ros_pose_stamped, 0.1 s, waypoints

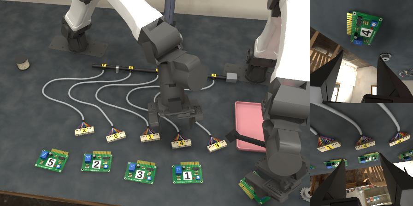R 352 99 62, 42 22 -88, -33 94 8, 75. L 456 347 53, 31 34 -89, -73 68 0, 75. Camera 842 171 789, -60 -15 -79, -24 97 -1
right_pose: {position: {x: 0.3518, y: 0.0990, z: 0.0617}, orientation: {x: -0.155, y: 0.957, z: 0.079, w: 0.234}}
right_gripper: {position: 0.0750}
left_pose: {position: {x: 0.4557, y: 0.3468, z: 0.0535}, orientation: {x: -0.389, y: 0.890, z: 0.097, w: 0.217}}
left_gripper: {position: 0.0750}

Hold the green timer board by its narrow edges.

right_pose: {position: {x: 0.3524, y: 0.1170, z: 0.0568}, orientation: {x: -0.172, y: 0.950, z: 0.071, w: 0.251}}
left_pose: {position: {x: 0.4588, y: 0.3481, z: 0.0517}, orientation: {x: -0.389, y: 0.890, z: 0.097, w: 0.217}}
